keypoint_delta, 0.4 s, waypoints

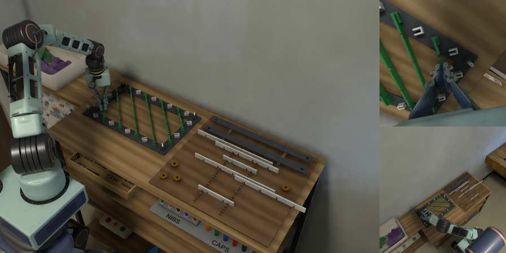R -379 1108 1352, -1 100 0, -98 -1 -19, 4. Base. Camera 1147, 0 67 74, 100 0 0

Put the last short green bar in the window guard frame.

R500505502496500495504500497
